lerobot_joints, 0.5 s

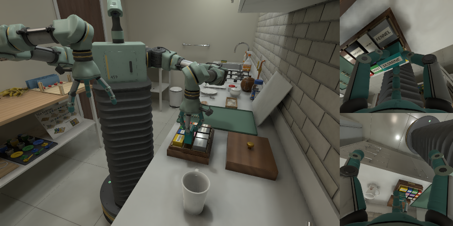R joints 108 33 -86 113 -111 119 86, 422 -122 283, 0 0 -100, -70 71 0, 142, tips 0 -82 146, 71 41 146, -71 41 146. L joints 77 46 -70 104 -143 129 -25, 493 252 143, -1 0 -100, 83 -56 -1, 33, tips 0 23 146, 21 -13 146, -22 -13 146. Torso joints 462. Base. Camera 1082 -7 533, -86 25 -44, 27 96 1
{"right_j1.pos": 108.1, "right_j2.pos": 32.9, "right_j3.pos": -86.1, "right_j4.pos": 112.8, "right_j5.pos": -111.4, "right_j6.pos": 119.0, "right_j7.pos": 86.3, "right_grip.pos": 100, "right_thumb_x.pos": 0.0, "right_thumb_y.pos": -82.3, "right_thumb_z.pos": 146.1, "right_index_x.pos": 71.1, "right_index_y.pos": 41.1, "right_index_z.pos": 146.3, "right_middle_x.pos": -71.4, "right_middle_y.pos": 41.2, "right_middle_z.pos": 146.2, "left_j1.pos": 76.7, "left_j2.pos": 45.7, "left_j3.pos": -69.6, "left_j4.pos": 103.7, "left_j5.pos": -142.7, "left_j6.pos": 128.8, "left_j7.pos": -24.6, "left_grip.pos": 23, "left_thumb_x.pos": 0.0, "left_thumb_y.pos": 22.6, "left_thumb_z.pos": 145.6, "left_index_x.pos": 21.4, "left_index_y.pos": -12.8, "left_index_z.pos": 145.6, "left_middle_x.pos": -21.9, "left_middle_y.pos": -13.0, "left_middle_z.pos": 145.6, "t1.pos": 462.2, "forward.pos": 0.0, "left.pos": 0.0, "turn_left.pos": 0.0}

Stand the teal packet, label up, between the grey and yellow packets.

{"right_j1.pos": 108.1, "right_j2.pos": 33.0, "right_j3.pos": -86.1, "right_j4.pos": 112.8, "right_j5.pos": -111.4, "right_j6.pos": 119.0, "right_j7.pos": 86.3, "right_grip.pos": 100, "right_thumb_x.pos": 0.0, "right_thumb_y.pos": -82.0, "right_thumb_z.pos": 146.0, "right_index_x.pos": 71.1, "right_index_y.pos": 40.9, "right_index_z.pos": 146.4, "right_middle_x.pos": -71.4, "right_middle_y.pos": 41.1, "right_middle_z.pos": 146.3, "left_j1.pos": 75.0, "left_j2.pos": 45.7, "left_j3.pos": -69.6, "left_j4.pos": 103.8, "left_j5.pos": -143.3, "left_j6.pos": 127.3, "left_j7.pos": -23.8, "left_grip.pos": 13, "left_thumb_x.pos": 0.0, "left_thumb_y.pos": 18.1, "left_thumb_z.pos": 144.1, "left_index_x.pos": 6.4, "left_index_y.pos": -8.7, "left_index_z.pos": 139.6, "left_middle_x.pos": -6.0, "left_middle_y.pos": -8.7, "left_middle_z.pos": 138.7, "t1.pos": 462.2, "forward.pos": -0.1, "left.pos": -0.1, "turn_left.pos": 0.0}
